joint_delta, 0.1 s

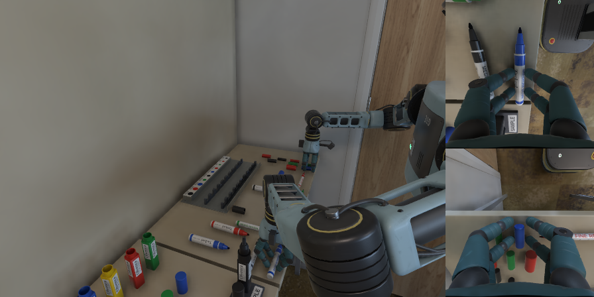R joints 1 63 -8 107 -118 91 108, 397 -405 17, -1 0 -100, 0 100 0, 18, tips 19 -17 131, 19 17 131, -19 17 131, -19 -17 131. L joints 80 49 -103 114 -105 74 -112, 405 167 18, 0 0 -100, -100 0 0, 14, tips 19 15 131, 19 -15 131, -19 -15 131, -19 15 131. Torso joints 685. Base. Camera 289 700 576, 40 -83 -40, -91 -42 -4

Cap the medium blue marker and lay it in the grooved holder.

R498499499496497495497493t500504500i500497500m500497500r500503500 L496498498497495495500492t500496500i500503500m500503500r500497500
